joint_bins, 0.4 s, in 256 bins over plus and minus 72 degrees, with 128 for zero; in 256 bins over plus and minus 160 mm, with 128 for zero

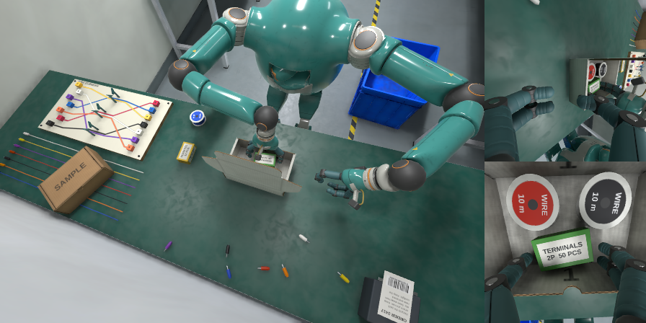R joints 126 42 -85 100 -85 82 -6, 485 6 37, 8 -1 -100, 2 -100 1, 100, tips 0 -59 145, 12 58 147, -12 58 147. L joints 97 86 -59 93 -52 70 -66, 555 226 113, 6 -64 -77, -6 -77 63, 30, tips 0 24 129, 12 -23 130, -12 -22 130. Torso joints 347. Base. Camera 814 133 824, -33 -24 -91, -35 93 -12

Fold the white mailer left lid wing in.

127 127 127 127 126 127 128 203 128 128 128 128 128 128 128 128 128 128 115 127 108 133 135 124 60 128 128 128 128 128 128 128 128 128 128 128 128 128
